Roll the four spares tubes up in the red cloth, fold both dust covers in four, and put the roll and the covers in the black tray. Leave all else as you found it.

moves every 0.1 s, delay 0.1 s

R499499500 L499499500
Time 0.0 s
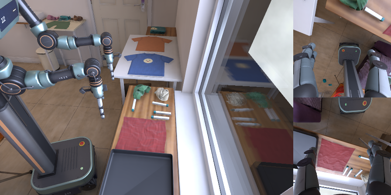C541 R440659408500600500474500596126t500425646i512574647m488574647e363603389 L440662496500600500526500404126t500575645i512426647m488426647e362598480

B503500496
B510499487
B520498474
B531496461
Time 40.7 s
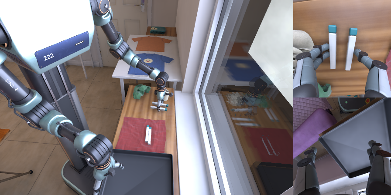C541 R461679320500600500553500585126t500425646i512574647m488574647e394623363 L525710462500600500476500403060t500539646i512462647m488461647e459615488

Lt500495500i500505500m500505500
Lt500495500i500505500m500505500
Lt500494500i500505500m500505500
Lt500494500i500505500m500505500
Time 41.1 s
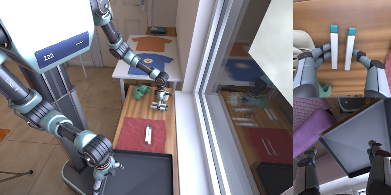C541 R461679320500600500553500585126t500425646i512574647m488574647e394623363 L525710462500600500476500403051t500534646i512466647m488465647e459615488

Lt500494500i500505500m500505500
Lt500494500i500505500m500505500
Lt500494500i500506500m500505500
Lt500494500i500506500m500506500
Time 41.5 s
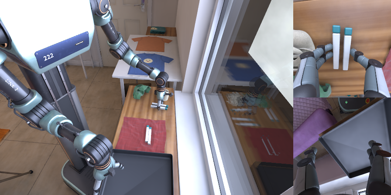C541 R461679320500600500553500585126t500425646i512574647m488574647e394623363 L525710461500600500476500403039t500527646i512470647m488470647e459615488

Lt500494500i500506500m500506500
Lt500494500i500506500m500506500
Lt500494500i500506500m500506500
Lt500497498i500502499m500502499
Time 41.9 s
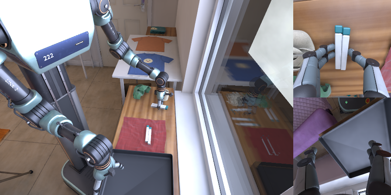C541 R461679320500600500553500585126t500425646i512574647m488574647e394623363 L525710461500600500476500403029t500522647i512476647m488476647e459615488

Lt500494497i500504498m500504498
Lt500490496i500506498m500506498
Li500507498
Lt500490497
Lm500506498
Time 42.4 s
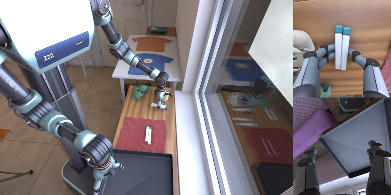C541 R461679320500600500553500585126t500425646i512574647m488574647e394623363 L525710461500600500476500403028t500521645i512476646m488476646e459615488

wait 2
L499496500
L499492500
L499488499500501500500
L498486498500502500500
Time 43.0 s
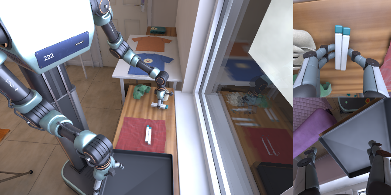C541 R461679320500600500553500585126t500425646i512574647m488574647e394623363 L525707461500600500475500403028t500521645i512476646m488476646e459615490

L497486496500503500500
L497488495500504500500
L496491492500506500500
L496492489500508500500
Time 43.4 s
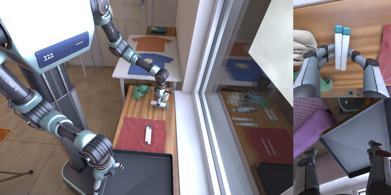C541 R461679320500600500553500585126t500425646i512574647m488574647e394623363 L524703459500600500469500405028t500521645i512476646m488476646e458614492

L495492486500511500500
L494492482500513500500
L492492479500515500500
L492493477500517500500
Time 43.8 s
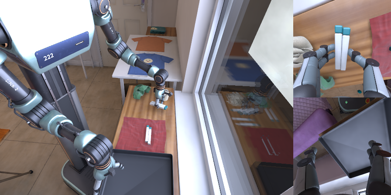C541 R461679320500600500553500585126t500425646i512574647m488574647e394623363 L522700452500600500451500413028t500521645i512476646m488476646e455616488

L491494476500518500500
L491495474500519500500
L491495475500518500500
L491496475500518500500
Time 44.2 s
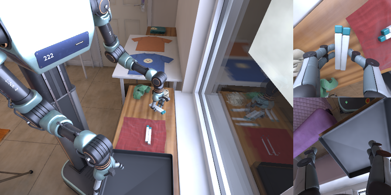C541 R461679320500600500553500585126t500425646i512574647m488574647e394623363 L518698441500600500429500429028t500521645i512476646m488476646e452620481

L492497475500517500500
L492498476500516500500
L491498475499517500500
L490499475499517500500
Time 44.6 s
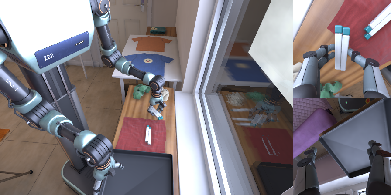C541 R461679320500600500553500585126t500425646i512574647m488574647e394623363 L514697431500600500413500450028t500521645i512476646m488476646e448623472

L490500472500518500500
L489501470500519500500m500507499
L489501470500519500500
L489501469500519499500
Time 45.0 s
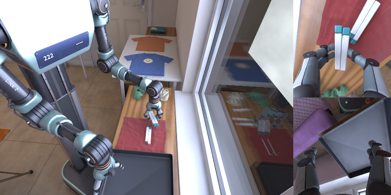C541 R461679320500600500553500585126t500425646i512574647m488574647e394623363 L510698418499600500403499476028t500521645i512476646m488476647e443624459

L490501471500518499500
L490502473500517500500m500507498
L491503476500515500500
L493503480500512500500
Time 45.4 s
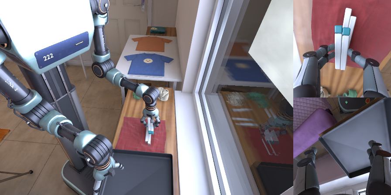C541 R461679320500600500553500585126t500425646i512574647m488574647e394623363 L506699406500600500400500502028t500521645i512476646m488476647e440624448

L494503486500508500500
L496503492500505500500
L497505496500503500500
L499506499
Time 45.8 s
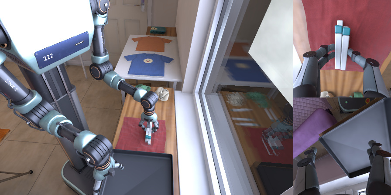C541 R461679320500600500553500585126t500425646i512574647m488574647e394623363 L504701401500600500401500511028t500521645i512476646m488476647e439624444

L500506501
L500505501
hold
hold
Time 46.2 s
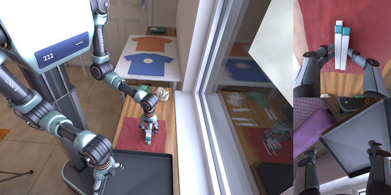C541 R461679320500600500553500585126t500425646i512574647m488574647e394623363 L504704401500600500401500511028t500521645i512476646m488476647e440624444

hold
hold
hold
hold
hold
hold
Lt500491497
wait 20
L499500500
L499501500
L499501500499499500500
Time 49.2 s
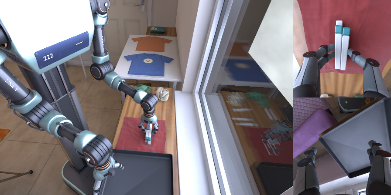C541 R461679320500600500553500585126t500425646i512574647m488574647e394623363 L504704401500600500401500511028t500521645i512476646m488476647e440624444

L499502500
L499502501
L499502500500499500500
hold
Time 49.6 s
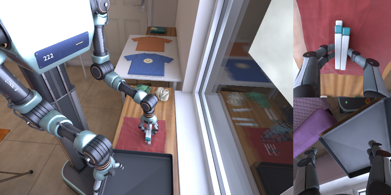C541 R461679320500600500553500585126t500425646i512574647m488574647e394623363 L504705401500600500400500510028t500521645i512476646m488476647e440624444

L499501500
hold
hold
L499499500
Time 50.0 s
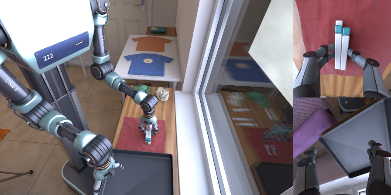C541 R461679320500600500553500585126t500425646i512574647m488574647e394623363 L503706401500600500400500510028t500521645i512476646m488476647e440624444

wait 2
Lt500495499i500504499m500504499
Lt500499500i500501500m500501500
Lt500501500i500499500m500499500
Lt500502500i500497500m500497500
Lt500503500i500496500m500496500
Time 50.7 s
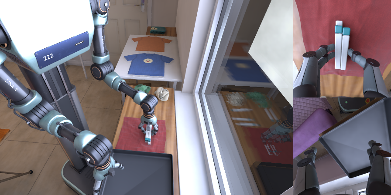C541 R461679320500600500553500585126t500425646i512574647m488574647e394623363 L503706401500600500400500510032t500523646i512474647m488474647e440624444

Lt500508500i500494500m500494500
Li500496500m500496500
Li500498500m500498500
hold
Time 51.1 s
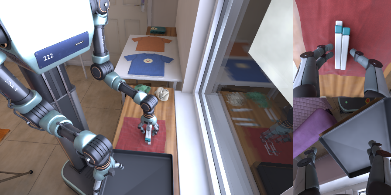C541 R461679320500600500553500585126t500425646i512574647m488574647e394623363 L503706401500600500400500510044t500531646i512470647m488470647e440624444

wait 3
L500496501
L500492501
L500487501
L500483502
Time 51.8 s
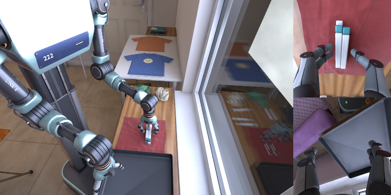C541 R461679320500600500553500585126t500425646i512574647m488574647e394623363 L504704401500600500400500510044t500531646i512470647m488470647e440624444

L500481504
L500481505
L500484506
L500488505
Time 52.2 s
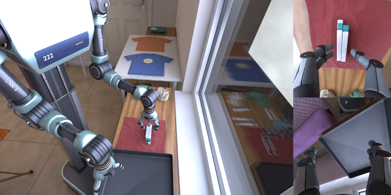C541 R461679320500600500553500585126t500425646i512574647m488574647e394623363 L504695403500600500400500510044t500531646i512470647m488470647e438624446

L500493503
hold
hold
hold
B500500503
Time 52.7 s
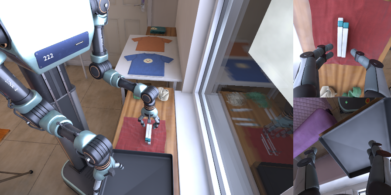C541 R461679320500600500553500585126t500425646i512574647m488574647e394623363 L504694404500600500400500510044t500531646i512470647m488470647e438624446

B499500514
B498499529
B498499544
B498499556
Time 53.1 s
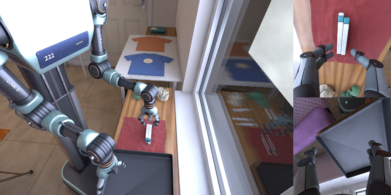C541 R466679324500600500548500588126t500425646i512574647m488574647e397623363 L504694410500600500400500504044t500531646i512470647m488470647e434624449

B497499565
B497498568
B497498571
B497499567
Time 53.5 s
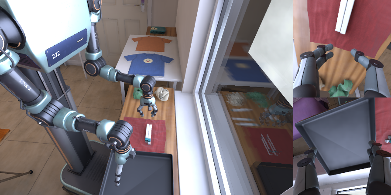C541 R482679342500600500527500596126t500425646i512574647m488574647e406623364 L500694434500600499402500481044t500531646i512470647m488470647e425624456

B497499562
B497499552
B498499540
B499500526
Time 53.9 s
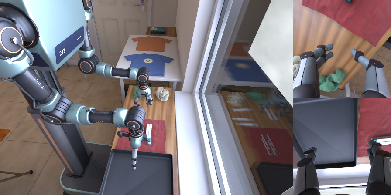C541 R491679355500600500512500599126t500425646i512574647m488574647e412623366 L495694450500600499406500467044t500531646i512470647m488470647e416624460

B499500511
hold
hold
hold
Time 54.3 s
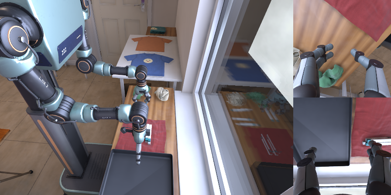C541 R492679358500600500509500600126t500425646i512574647m488574647e413623367 L493694453500600500407500464044t500531646i512470647m488470647e415624461

hold
hold
R501501501500504500500t500508500i500492500m500492500 L502500498500501500500t500494500i500505500m500506500
R504503503501508501500t500512500i500488500m500488500 L505500495499502500500
